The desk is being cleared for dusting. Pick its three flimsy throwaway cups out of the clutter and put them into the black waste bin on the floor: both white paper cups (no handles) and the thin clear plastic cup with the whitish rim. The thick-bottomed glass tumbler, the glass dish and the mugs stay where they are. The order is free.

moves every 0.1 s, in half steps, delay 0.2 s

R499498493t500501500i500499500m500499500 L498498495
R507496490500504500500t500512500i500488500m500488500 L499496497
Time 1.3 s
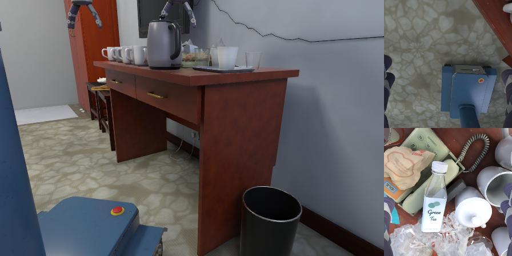C518 R484470526500600500401500517126t500425646i512574647m488574647e471370451 L373470545500600500599500483126t500575645i512426647m488426647e360371471

R519498478500510500500
R532500462499518502500t500511499i500489499m500489499
R543502447497526501500t500507499i500490499m500490499
R553504436497530501500t500506500i500496500m500496500
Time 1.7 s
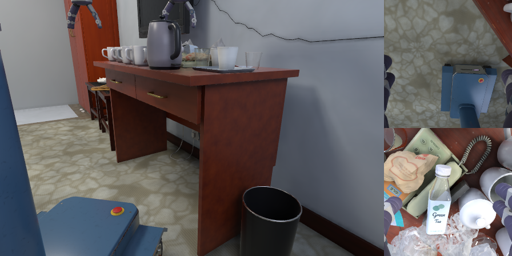C518 R486470523500600500402500522110t500436646i512563647m488563647e472369450 L373470545500600500599500483126t500575645i512426647m488426647e360371470

R560506428497536501500t500506500i500495500m500495500
R566508422496538500500t500501500i500498500m500498500
R565508418496538500500t500503501i500491500m500491500
R565512413496538500500t500501500i500498500m500498500
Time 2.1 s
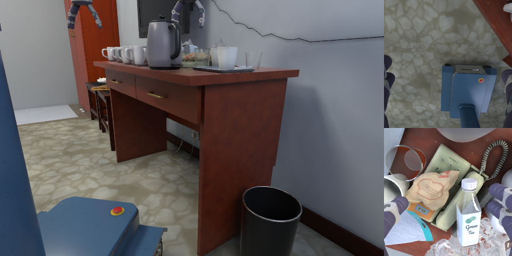C518 R497471511498600498410499543095t500443646i512556647m488556647e482364444 L373470545500600500599500483126t500575645i512426647m488426647e360371471

R567516409495540502500t500503500i500496500m500496500
R566520407495540502500t500515500i500490501m500490501
R566522402496540500500t500501500i500502500m500502500
R564524401494540499500
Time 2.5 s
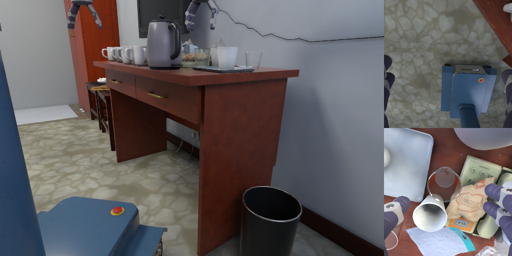C518 R510475494495600497425498566088t500446646i512551647m488551647e498361434 L373470545500600500599500483126t500575645i512426647m488426647e360371471

R559524402494538499500
R554526408494536499500
R547524420496532500500
R537522431496526500500
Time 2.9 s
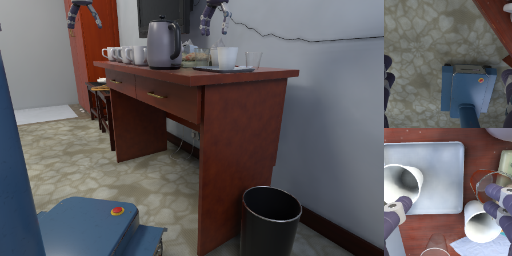C518 R522481476492600496445499584089t500447646i512552647m488552647e518366416 L373470545500600499599500483126t500575645i512426647m488426647e360371471

R530518439496522500500
R523516449496518500500
R519512458497512501500
R512504468497508501500
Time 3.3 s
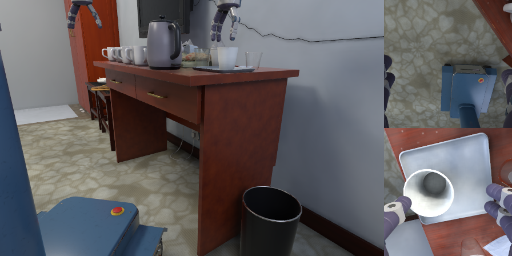C518 R529486466490599496461499592090t500446646i512553647m488553647e530376400 L373470545500600500599500483126t500575645i512426647m488426647e360371471

hold
hold
hold
hold
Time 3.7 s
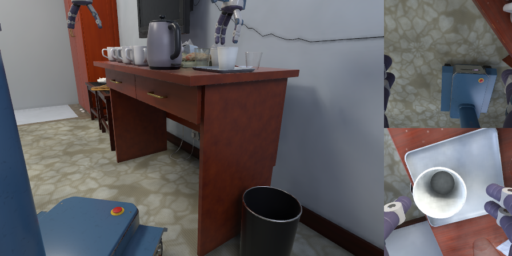C518 R531488463489599496465500594090t500446646i512553647m488553647e534381395 L373470545500600500599500483126t500575645i512426647m488426647e360371471

R500494480
R501492478
hold
hold
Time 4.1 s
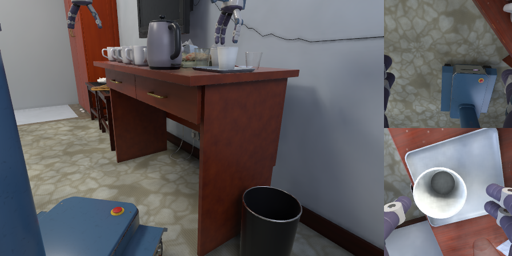C518 R530488463490599496465500594090t500446646i512553647m488553647e534381395 L373470545500600500599500483126t500575645i512426647m488426647e360371471

hold
R503500473
R507510464t500505500i500495500m500495500
R506526468
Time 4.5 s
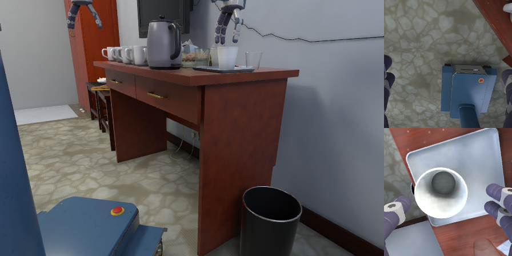C518 R531488462490599496465500594090t500446646i512553647m488553647e534381394 L373470545500600500599500483126t500575645i512426647m488426647e360371471

R501536474i500495500m500495500 L501496494
R497536481i500495500m500495500
R496526485i500495500m500495500
R498510484t500502500i500495500m500495500
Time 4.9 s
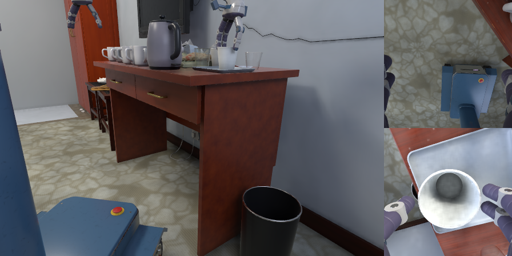C518 R531495460489599496465500594081t500451646i512548647m488548647e535385394 L373470545500600500599500483126t500575645i512426647m488426647e360371471

R501498483t500503500
Rt500504500
R501492483500500500500i500495500m500495500
Rt500503500i500495500m500495500
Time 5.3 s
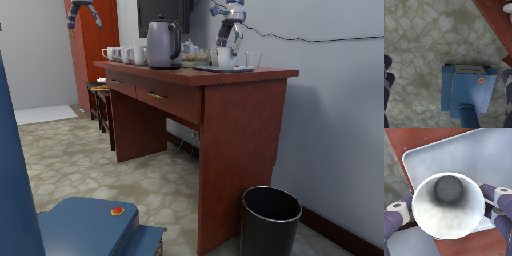C518 R531498460489599496465500594074t500452646i512544647m488544647e534385398 L373470545500600500599500483126t500575645i512426647m488426647e360371471

R498494484t500503500i500495500m500495500
Rt500504500i500495500m500495500
Rt500504500i500495500m500495500
Rt500500499i500495500m500495500
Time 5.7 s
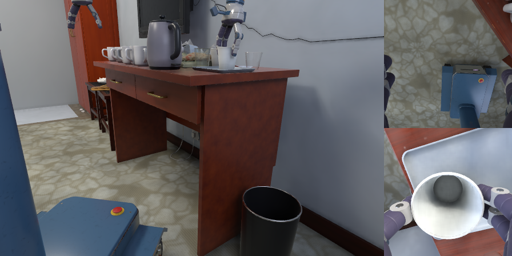C518 R531498460490599496465500594065t500456646i512539647m488539647e534385398 L373470545500600500599500483126t500575645i512426647m488426647e360371471

Rt500502500i500499500m500499500
Rt500503500i500499500m500499500
Rt500505500m500499500
Ri500498500
Rm500498500
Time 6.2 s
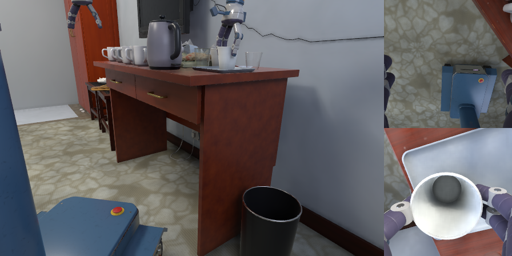C518 R531498460490599496465500594062t500458646i512537647m488537647e534385398 L373470545500600500599500483126t500575645i512426647m488426647e360371471

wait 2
R501472483
R504450482497502501500
R514430478492506503500i500497500m500497500
R526424472489512506500
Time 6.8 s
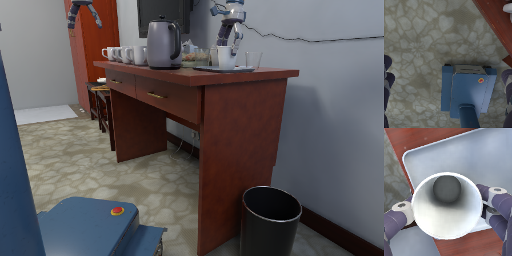C518 R531497460490599496465500594061t500459646i512536647m488536647e535385396 L373470545500600500599500483126t500575645i512426647m488426647e360371471

R544434469483520508500
R562456464480528511500
R572488458482532512500
R578510449484536511500
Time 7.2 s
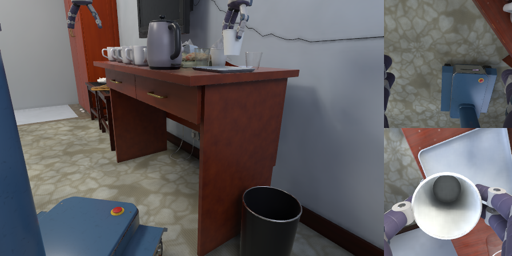C518 R536484458486599491473505596060t500459646i512536647m488536647e536385390 L373470545500600500599500483126t500575645i512426647m488426647e360371471

R578534443486536507500
R578548443489538504500
R572562447495538502500
R565570452498538499500
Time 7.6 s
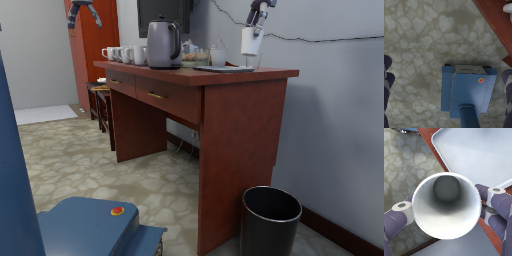C518 R550485453476596485493514599059t500459646i512535647m488535647e536388393 L373470545500600500599500483126t500575645i512426647m488426647e360371471

R554578458502538496500
R545586463504538495500
R536592468506538492500
R528594476509536491500
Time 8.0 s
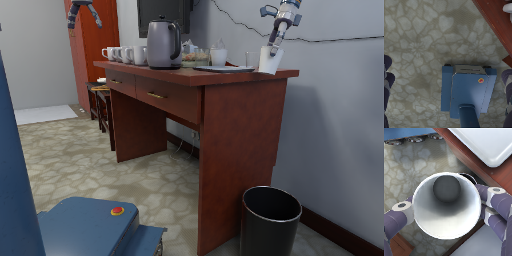C518 R566502444470595490522517596059t500459646i512535647m488535647e537397400 L373470545500600500599500483126t500575645i512426647m488426647e360371470

R522596479509538489500
R517600481510538487500
R512596483511536485500
R510592483510534487500
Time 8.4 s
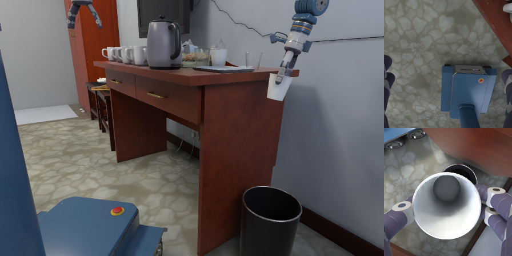C518 R573520441473596501544512589059t500459646i512535647m488535647e535410408 L373470545500600500599500483126t500575645i512426647m488426647e360371470

R507582485510530487500
R501572487509526489500
R500556491507522490500
R500544491506518492500t500503500i500497499m500497499
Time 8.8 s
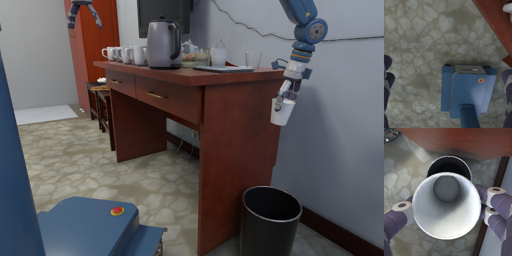C518 R577540439484598512565501576059t500459646i512535647m488535647e531427412 L373470545500600500599500483126t500575645i512426647m488426647e360371470

R499532493506514492500
R496522494505510494500
R496508494
hold
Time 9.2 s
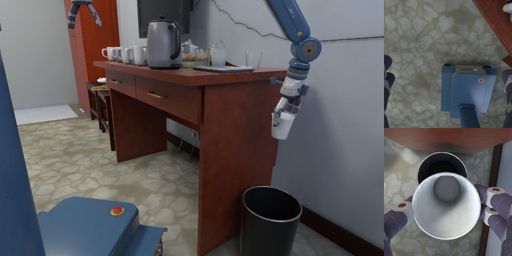C518 R578554438493598519575493565058t500459646i512534647m488534647e528437413 L373470545500600500599500483126t500575645i512426647m488426647e360371471

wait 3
R495494496
R495494498
hold
hold
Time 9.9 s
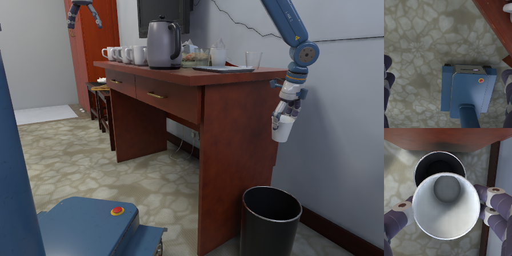C518 R579555438495598520577491563057t500459646i512534646m488534646e527438413 L373470545500600500599500483126t500575645i512426647m488426647e360371471

hold
R495496496 L499500493
R495502496e488530503 L499506493e505558524
R495512496e489540504 L498516495e505570524
R495522496e489548504 L500526496e505580524
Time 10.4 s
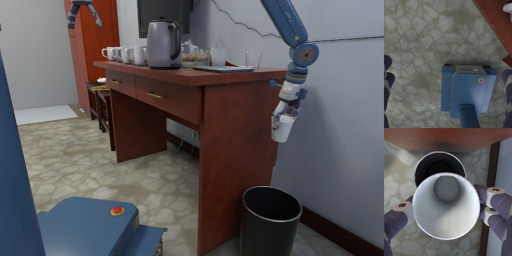C518 R579556438495598520577491563057t500460646i512534646m488534646e527439413 L373470545500600500599500483126t500575645i512426647m488426647e360371471

R495530496e489560504 L500536496e505588524
R495540496e484572502 L500544496e505594524
R495548496e480586495 L498550495e504598526
R495544496e483578499 L498548495e505596524
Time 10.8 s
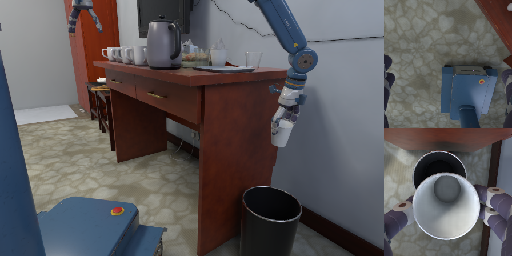C518 R579560438495598520577491563057t500460646i512534646m488534646e527444413 L373475545500600500599500483126t500575645i512426647m488426647e360377471

R494540495e487570501 L498546495e505596524
R495532496e492556503 L500536496e504588521
R494538495e488566501 L499542493e504592521
R495536496e490562502 L500538496e504590521
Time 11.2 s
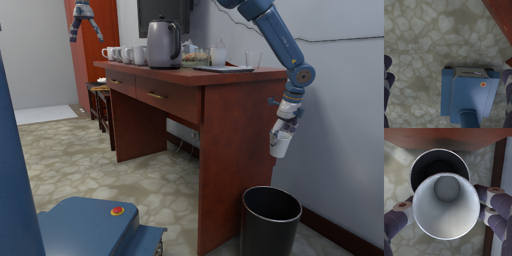C518 R579570438495598520577491564057t500460646i512534646m488534646e526456412 L373485545500600500599500483126t500575645i512426647m488426647e360386471

R494538495e490564502 L500542496e504592521
R494538495e488564501 L500542496e504592521
R495536496e488564501 L498542495e504590521
R495534496e490560502 L498538495e504590521
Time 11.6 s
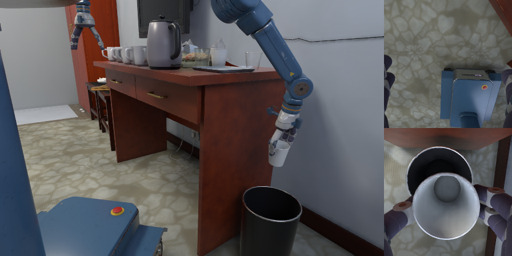C518 R579581438495598520577491564057t500460646i512534646m488534646e526465412 L373495545500600500599500483126t500575645i512426647m488426647e360396471

R495536496e490560502 L500538496e504588521
R494540495e488566501 L500544496e504592521
R494536495e490560502 L500542496e504590521
R494536495e490560502 L498540495e504588521
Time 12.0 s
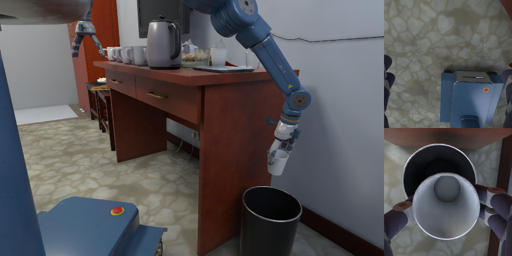C518 R579590438495598520577491563057t500460646i512534646m488534646e526474412 L373504545500600500599500483126t500575645i512426647m488426647e360405471

R495536496e490562502 L499540493e504588520
R495540498e488566501 L499544493e504590520
R495540498e488566501 L500544496e504592521
R495538496e489564500 L499542497e504590521
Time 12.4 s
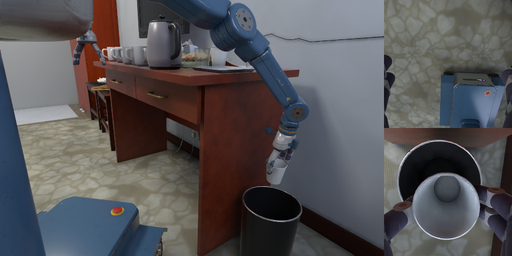C518 R579599438495598520577491564057t500460646i512534646m488534646e526483412 L373513545500600500599500483126t500575645i512426647m488426647e360414471

R495536496e491560500 L500540496e504588520
R495536496e490560502 L498542495e503588519
R493538497e490560502 L498542495e503588519
R495534498e492554503 L500538496e503584519
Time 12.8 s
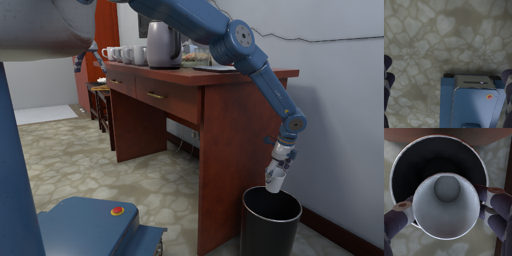C518 R579608438495598520577491563057t500460646i512534646m488534646e526493412 L373523545500600500599500483126t500575645i512426647m488426647e360423471

R495526498e499540508 L500528496e503580517
R495514496e498530505 L500518496e503568517
Re494524504
hold
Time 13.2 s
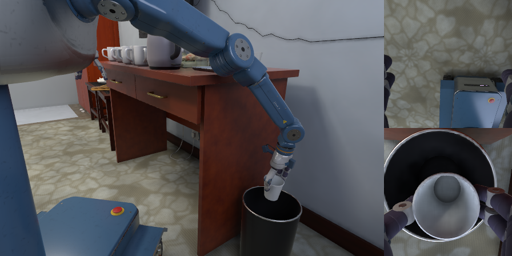C518 R579616438495598520577491563057t500460646i512534646m488534646e527500413 L373531545500600500599500483126t500575645i512426647m488426647e360432471

hold
hold
hold
R495500496 L498502495
R495506496e490532502 L498510495e503552519
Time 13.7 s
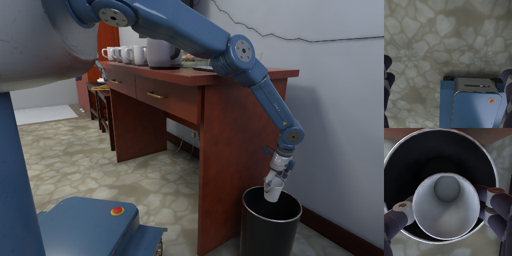C518 R579617438495598520577491563057t500460646i512534646m488534646e527501413 L373532545500600500599500483126t500575645i512426647m488426647e360434471

R495516496e490538502 L500520496e503564519
R496524498e492548503 L500530496e504574520
R496534498e488560501 L500536496e504580520
R495542496e486572498 L500544496e504586520
